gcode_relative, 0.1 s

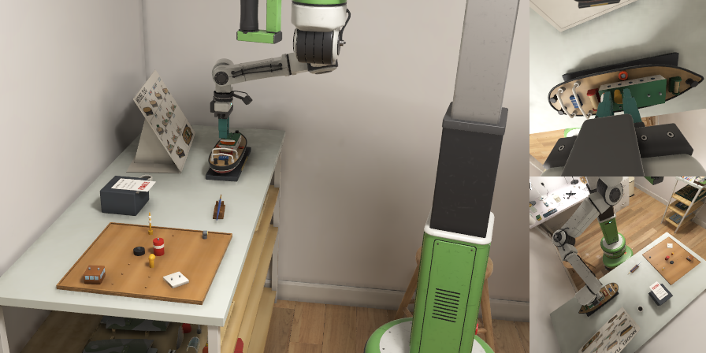R 753 -325 960, 1 0 -100, 23 -97 0, 21. Base. Camera -148 1606 1692, 33 -86 -39, -93 -37 2

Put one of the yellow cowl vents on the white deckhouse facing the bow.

G4 P0
